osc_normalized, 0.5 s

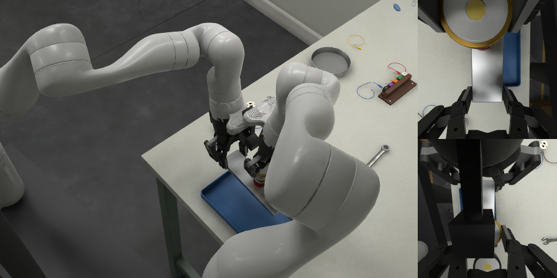R 438 -217 174, 4 21 -98, 98 -20 0, 48. L 449 -125 113, -4 -20 -98, -98 20 0, 53. Camera -112 -525 1073, 46 39 -79, 65 -76 0

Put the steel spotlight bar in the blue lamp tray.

[-0.004, 0.000, 0.000, 0.002, 0.001, -0.418, 0.10, 0.000, 0.000, 0.000, 0.000, 0.000, 0.000, -0.02]
